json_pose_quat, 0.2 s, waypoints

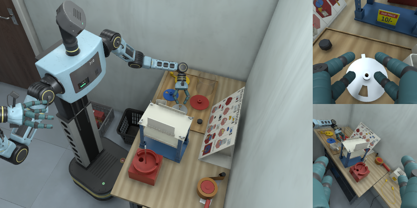R 247 -331 622, 51 75 -41, 85 -41 33, 112, tips 19 -66 131, 19 66 131, -19 66 131, -19 -66 131. L 455 412 92, 44 -66 -61, -84 -55 -1, 30, tips 19 23 131, 19 -23 131, -19 -24 131, -19 24 131. Base. Camera 938 -624 1480, -34 52 -78, 83 56 2
{"right": {"position": [0.247, -0.331, 0.622], "rotation": [0.162, -0.658, -0.520, -0.519], "gripper": 0.112, "thumb": [0.019, -0.066, 0.131], "index": [0.019, 0.066, 0.131], "middle": [-0.019, 0.066, 0.131], "ring": [-0.019, -0.066, 0.131]}, "left": {"position": [0.455, 0.412, 0.092], "rotation": [0.207, 0.790, -0.428, 0.388], "gripper": 0.030, "thumb": [0.019, 0.023, 0.131], "index": [0.019, -0.023, 0.131], "middle": [-0.019, -0.024, 0.131], "ring": [-0.019, 0.024, 0.131]}, "base": [0.000, 0.000, 0.000]}

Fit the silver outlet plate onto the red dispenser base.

{"right": {"position": [0.247, -0.332, 0.622]}, "left": {"position": [0.454, 0.411, 0.086], "rotation": [0.206, 0.790, -0.427, 0.387], "index": [0.019, -0.023, 0.132], "ring": [-0.019, 0.023, 0.131]}}
